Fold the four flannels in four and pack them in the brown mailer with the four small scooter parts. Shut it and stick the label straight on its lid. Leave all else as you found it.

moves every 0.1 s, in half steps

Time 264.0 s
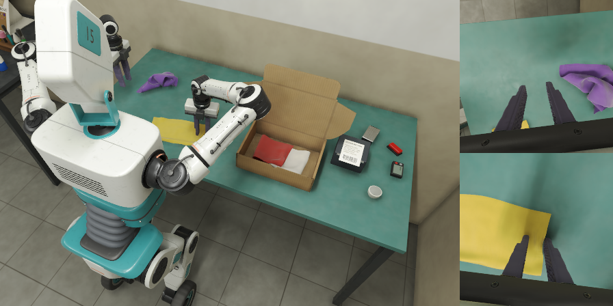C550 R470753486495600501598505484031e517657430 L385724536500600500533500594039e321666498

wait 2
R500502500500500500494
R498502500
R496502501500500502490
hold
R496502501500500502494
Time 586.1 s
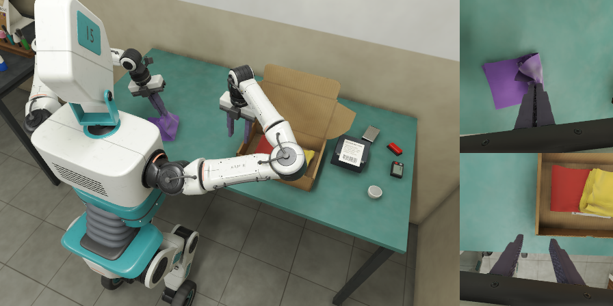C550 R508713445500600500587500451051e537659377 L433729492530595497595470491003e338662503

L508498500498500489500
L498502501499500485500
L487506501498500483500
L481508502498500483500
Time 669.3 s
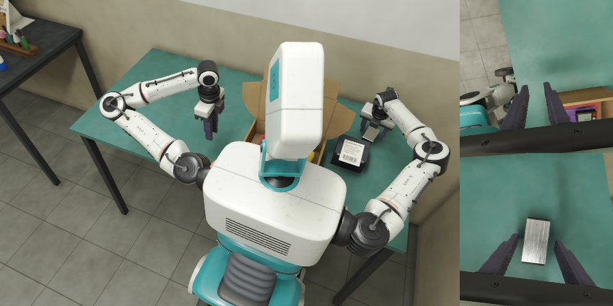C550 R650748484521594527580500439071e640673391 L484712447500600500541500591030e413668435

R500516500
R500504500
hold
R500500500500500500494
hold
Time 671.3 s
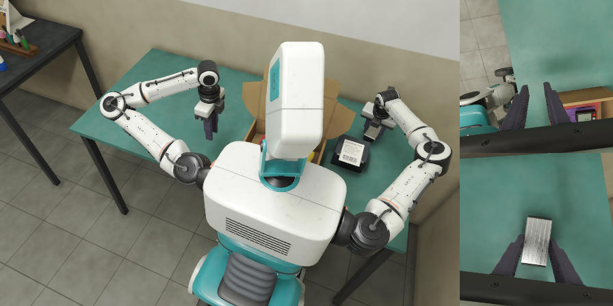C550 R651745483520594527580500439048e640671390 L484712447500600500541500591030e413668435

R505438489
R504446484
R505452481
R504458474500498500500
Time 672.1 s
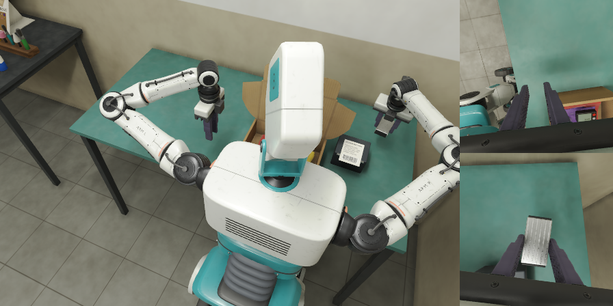C550 R651724469520594528582500443048e648660376 L484712447500600500541500591030e413668435

R489474423500496500500
R485482424498494500500
R481488426498494501500
R470494427498496501500
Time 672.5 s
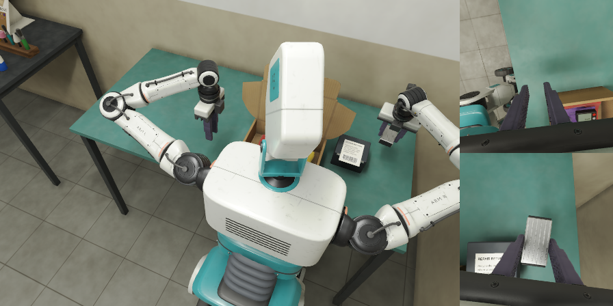C550 R648720453519594529584500446048e654659360 L484712447500600500541500591030e413668435

R460498427500494502500
R447500428500494500500e511498447
R437500427498494500500
R429500434498494501500
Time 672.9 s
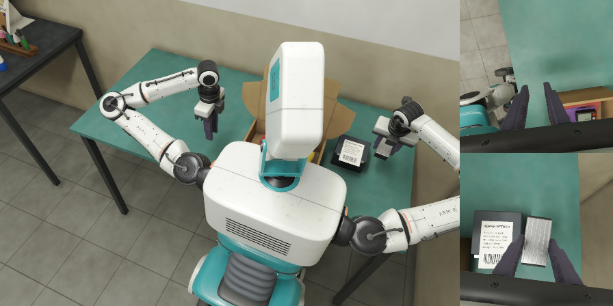C550 R637720437518594530586500450048e657659349 L484711447500600500541500591030e413668435

R427500444498494501500
R431500461
R432500482500496500500
R434500501500494502500e486476534
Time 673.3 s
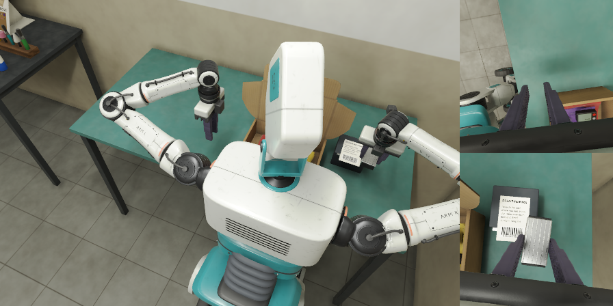C550 R622720428517594530588499453048e656658348 L484712447500600500541500591030e413668435

R433500515500494502500
R425500523
R415500527500496500500
R409500530500496500500e459468579
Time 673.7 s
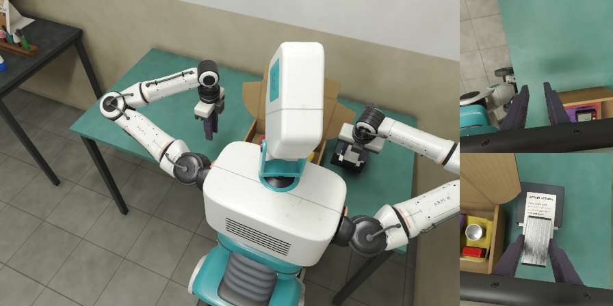C550 R606720433516594530590499456048e651651361 L484712447500600500541500591030e413668435

R406500531500496502500e448468578
R406500533501496502500e443472577
R406500533502496500500
R411502530502496500500
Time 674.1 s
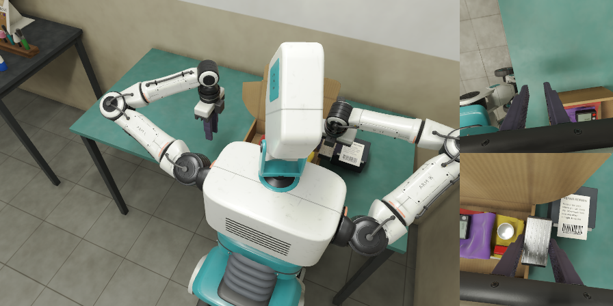C550 R585721440515594531591499458048e638645379 L484711447500600500541500591030e413668435

R417502530500496500500
R421504530
R422508533501498502500
R424512535e435500548
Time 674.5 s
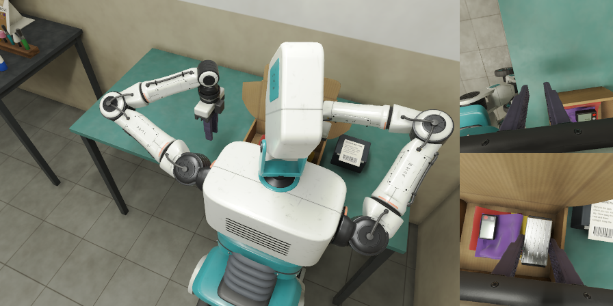C550 R567722446514594531591499460048e624644393 L484712447500600500541500591030e413668435

R430518535e434502544
R444522530
R461526524
R480530516
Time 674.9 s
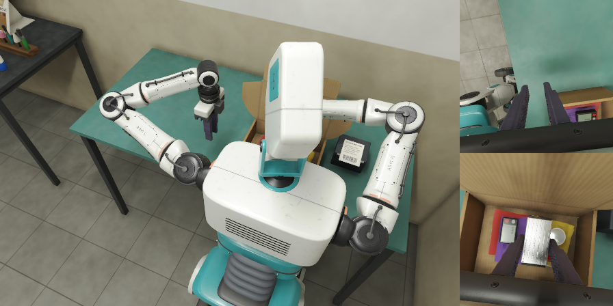C550 R555727453514594531592500460048e612646401 L484712447500600500541500591030e413668435

R492538508
R497546503
R500548502
R498530501
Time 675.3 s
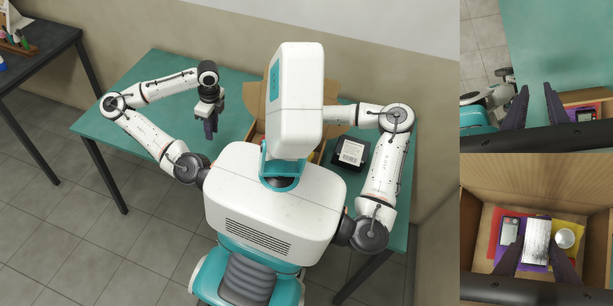C550 R554736454513594531592500460048e610651404 L484712447500600500541500591030e413668435

R498510500
hold
hold
R502506500
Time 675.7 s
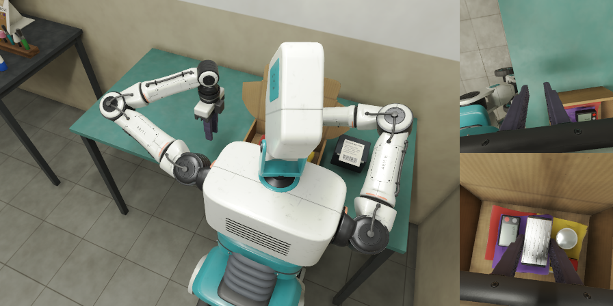C550 R554738454513594531592500460048e610651405 L484712447500600500541500591030e413668435

R500516500
R500520500
R500520500
R500520500
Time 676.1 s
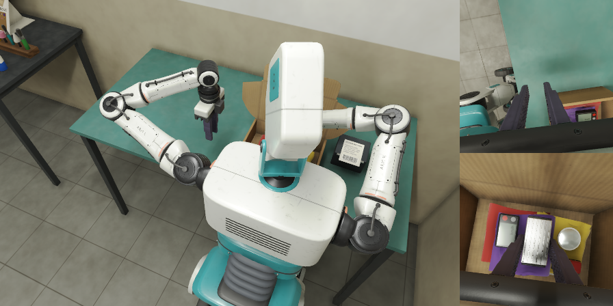C550 R554743454513594531592500460048e610653406 L484712447500600500541500591030e413668435

R500518500500500500510
R500510500500500500507
hold
R500500500
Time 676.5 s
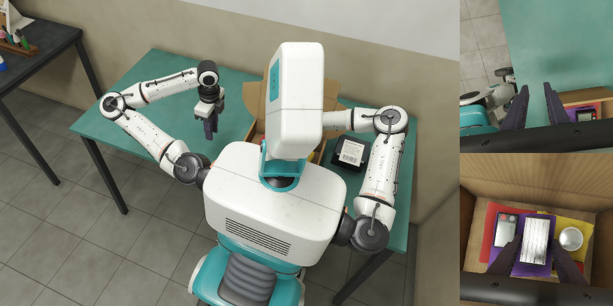C550 R554744454513594531592500460057e610655406 L484712447500600500541500591030e413668435

hold
hold
hold
hold
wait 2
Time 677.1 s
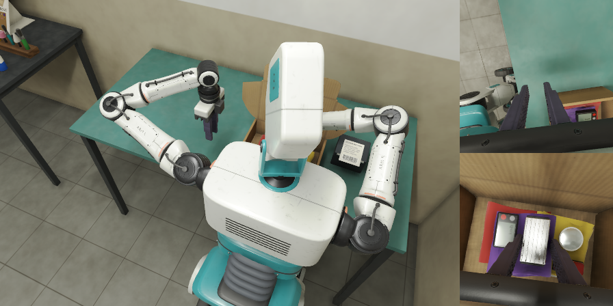C550 R554744454513594531592500460055e610655406 L484712447500600500541500591030e413668435

R500494500 L500494500
R500484500e496478499 L500482500e500482500
R500468500e496462501 L500468500e500466500
R500454500e498454501 L500456500e500456500
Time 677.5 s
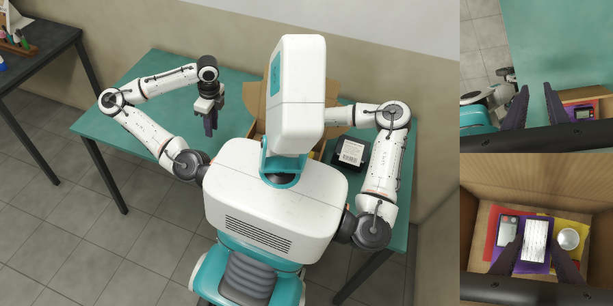C550 R554739454514594531592500460055e609650406 L484706447500600500541500591030e414664435

R500448500e500452498 L500448500e502452500
R500450500e500454498 L500450500e502454500
R500454500e500458500 L500454500e502458500
R500460500e500460500 L500460500e500460500
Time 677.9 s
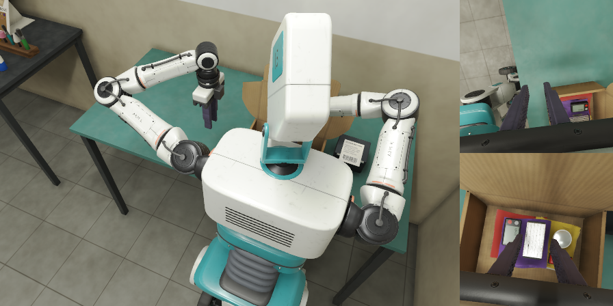C550 R554728454513594531592500460055e610640406 L484695447500600500541500591030e414654436

R500460500e498460500 L500460500e500460500
R500464500e498462501 L500464500e500462500
R500462500e500462502 L500462500e500460500
R500464500e500462502 L500462500e498460500
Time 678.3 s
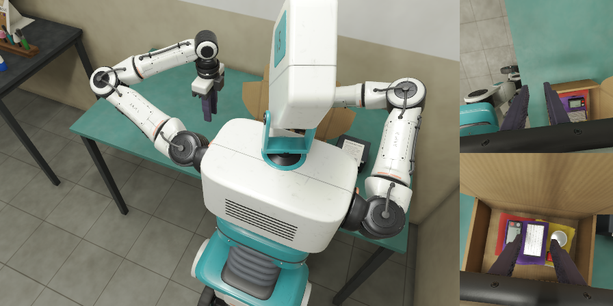C550 R554720455513594531592500460055e609631406 L484687447500600500541500591030e414646436

R500470500e497464503 L500470500e499462498
R500486498 L500486500
R500496500
hold
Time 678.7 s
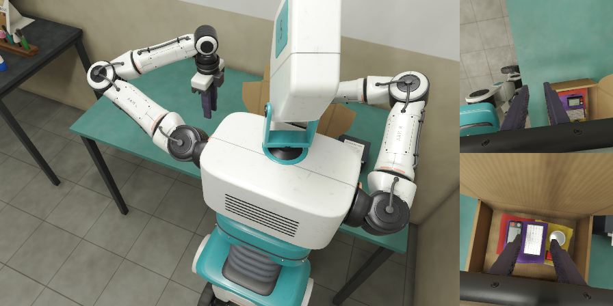C550 R554717454513594531592500460055e609627406 L484684447500600500541500591030e413641435

hold
L500498500
hold
B494500500
B480500500
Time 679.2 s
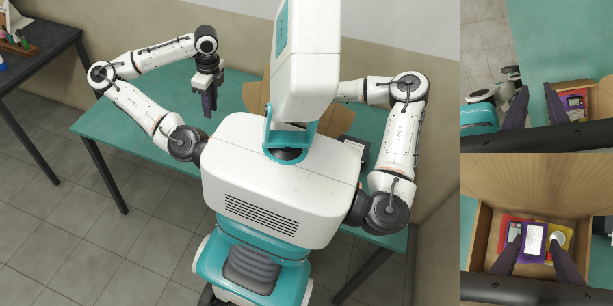C550 R554717454513594531592500460055e609627405 L483684447500600500541500591030e413641435

B464500499
B453500499
B450500499
B456500499
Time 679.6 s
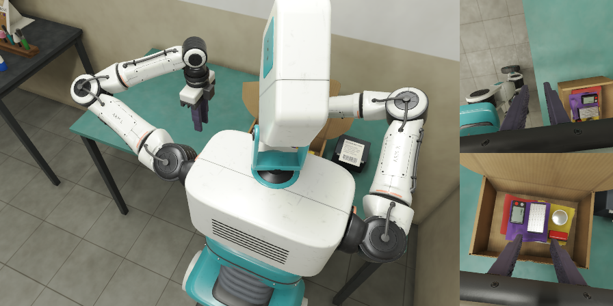C550 R546717437513594531592500460055e602627388 L476684430500600500541500591030e406641418

B468500500
B485500500
hold
hold
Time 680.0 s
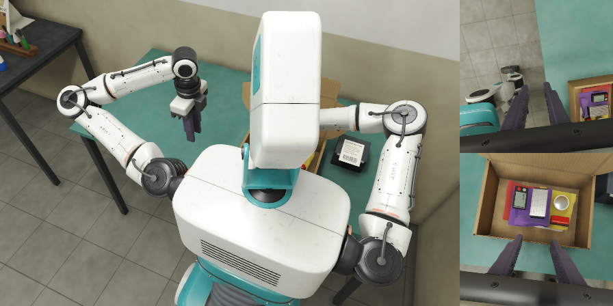C550 R542717429514594532591500460055e598627380 L472684422500600501541500591030e402641410

hold
hold
hold
hold
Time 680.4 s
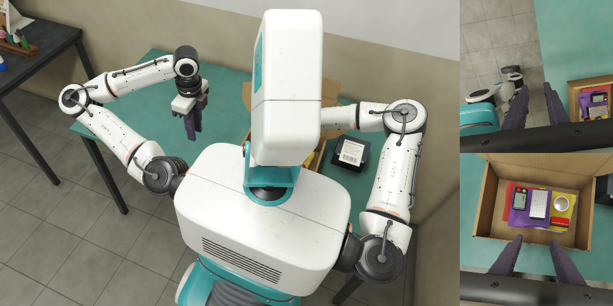C550 R543717429514594531591500460055e598627381 L473684422500600500541500591030e402641411

R521480497498514501500 L518494537
R543458492495530505496 L536486572
R554450497494536507500 L546484585
R556454499492534506500 L546486583
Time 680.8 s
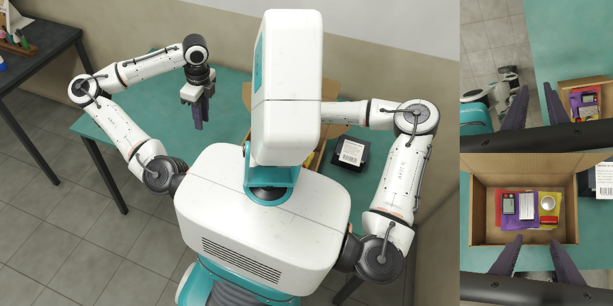C550 R550710428516595526583502444055e603624377 L479682434500600499541501591030e409637417

R554454498493534504500 L543488580e551472535
R555454503493536504496 L543488578e550472531
R554456505495534505500 L544488574502498499500e553476529
R556458507495534505500 L542490572
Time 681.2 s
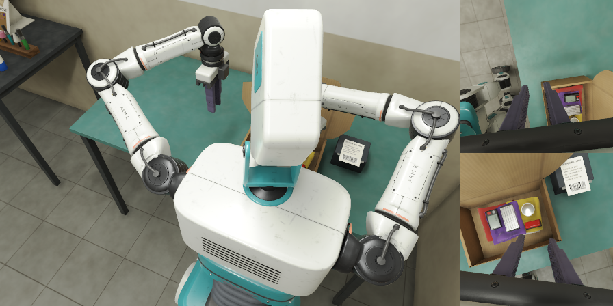C550 R562700429517597517566502425046e609621372 L488679451500600499541501591030e421631424

R556460507493534504500 L541492569
R555460511493534504497 L540494567502500500503
R560460514494534507500 L540496565
R566458518498534508496 L541498561
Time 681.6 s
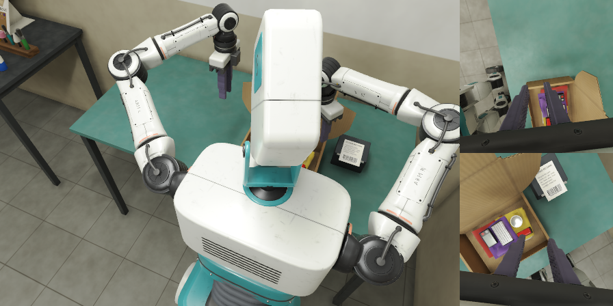C550 R575691431516598508544500410043e613620369 L497678466499600499540501592030e434629431

R569458523498534508500 L542498557e558490516
R572458527498534508500 L542500557502498499500e560490514
R571460531498534508500 L544500558e566494516
R564466534498534508497 L547502554e571500513
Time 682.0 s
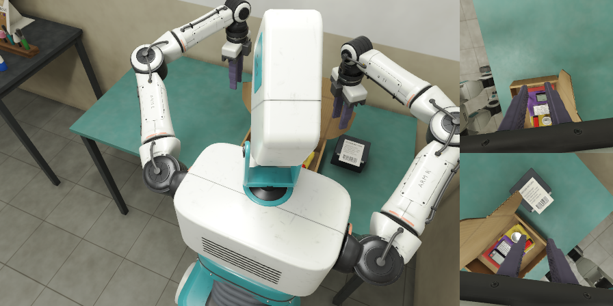C550 R590682437510599503519501402039e615620367 L506678478500600499540501592033e448627434

R553476537498534508500 L544502549e571502511
R540484538498534508497 L539504544e570504508
R528492539501534506500 L530502538
R522502538501534502500 L521504532
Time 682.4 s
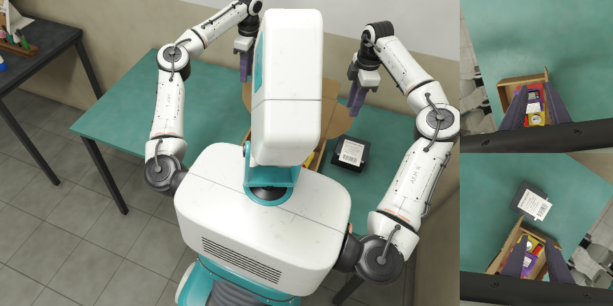C550 R599678445504600499493500400033e610623373 L515679488500600499540501592033e463628436

R518506537501534502500 L514506526
R514510538501532502500 L509510521
R514516538503532503500 L505514515
R511520533503530503500 L504514509
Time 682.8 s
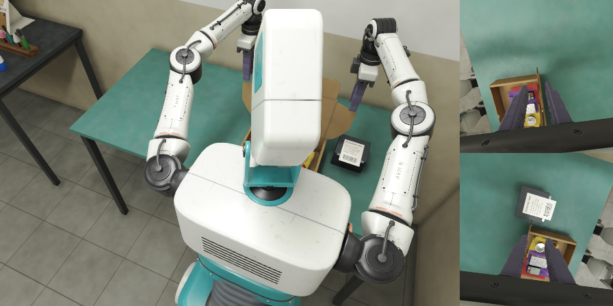C550 R602680453501600499468500405033e601628380 L517681492500600500540500592033e470630436

R507512520501520502500 L501508504
hold
hold
L500500500
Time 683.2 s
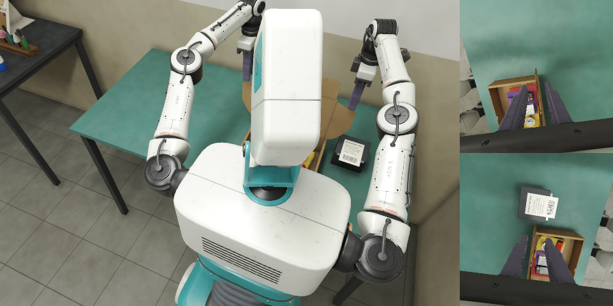C550 R603682456500600500460500408033e597631383 L517682493500600500540500592033e470631437

hold
hold
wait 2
R502500500
hold
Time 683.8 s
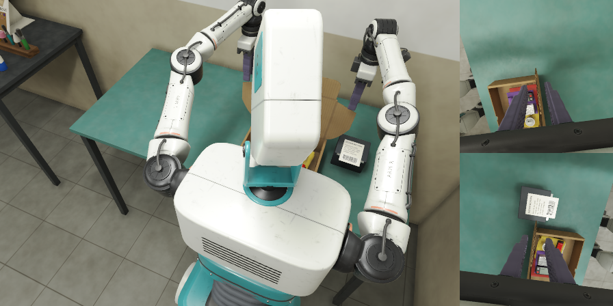C550 R604682456500600500460500408033e597631383 L517682493500600500540500592033e470631437

hold
hold
R498514501500500500497 L500514500500500500497
R497528503 L500528500
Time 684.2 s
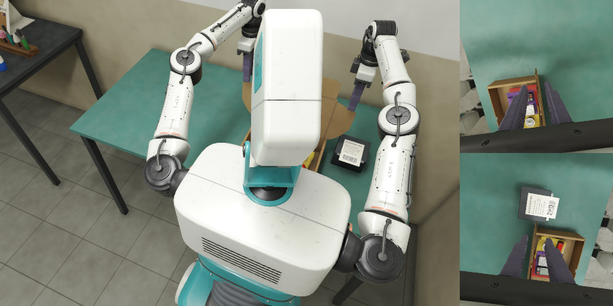C550 R603684456500600500460500408033e597631383 L517684493500600500540500592033e470631437

R499532504 L501532502
R499532504 L501530502
R500532502500500500497 L500532500500500500497
R500530502 L500530500
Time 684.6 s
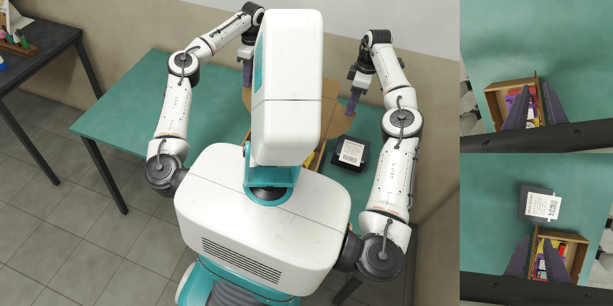C550 R603691457500600500460500408027e600634382 L517691493500600500540500592027e468634438

R500518502500500500496 L500518500500500500497
hold
hold
R500500500500500500497 L500500500500500500497
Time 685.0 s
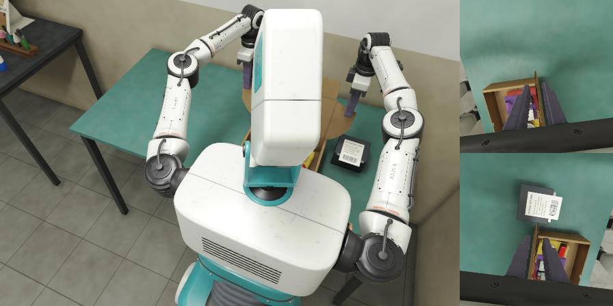C550 R603692457500600500460500408020e601635382 L517692493500600500540500592021e467636438

hold
R500500500500500500497 L502500500500500500497
hold
R500500500500500500497 L500500500500500500497
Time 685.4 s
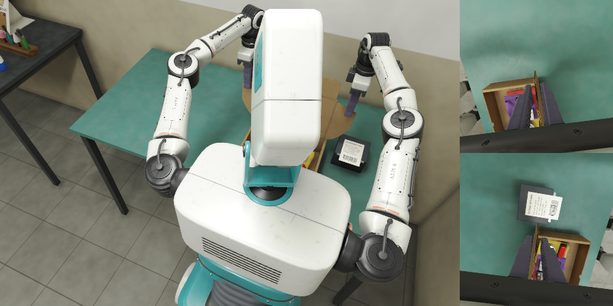C550 R603692457500600500460500408014e601635382 L517692493500600500540500592015e467636438

hold
R500500500500500500497 L500500500500500500497
L500500500
R500500500500500500497 L500500500500500500497
